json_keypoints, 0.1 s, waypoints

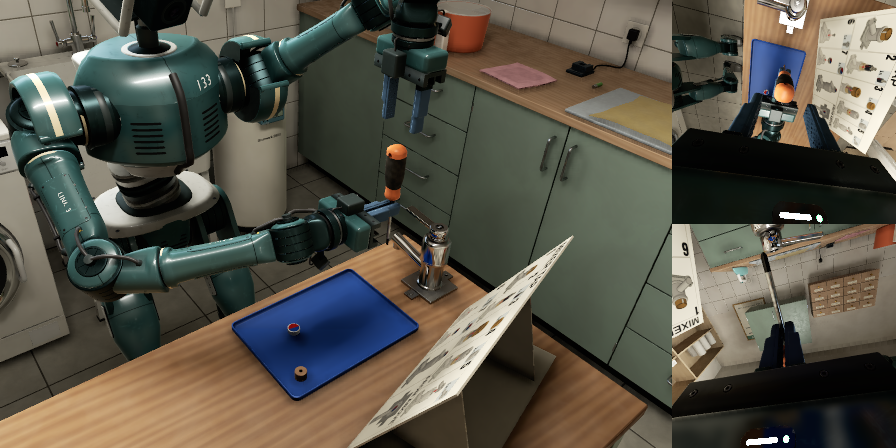R 498 215 255, 2 100 -6, -100 2 0, 5. L 495 221 425, 1 -2 -100, 100 -1 1, 55. Base. Camera 1101 -419 821, -63 53 -57, 62 78 5
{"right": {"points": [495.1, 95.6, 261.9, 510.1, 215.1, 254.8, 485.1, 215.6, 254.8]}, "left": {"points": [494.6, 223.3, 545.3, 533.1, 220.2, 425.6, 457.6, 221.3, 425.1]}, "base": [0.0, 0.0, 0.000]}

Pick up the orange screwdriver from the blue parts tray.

{"right": {"points": [495.0, 95.6, 262.4, 507.2, 215.2, 255.5, 487.2, 215.6, 255.5]}, "left": {"points": [494.6, 223.1, 545.4, 533.0, 219.9, 425.6, 457.6, 221.1, 425.2]}, "base": [0.1, 0.2, 0.000]}
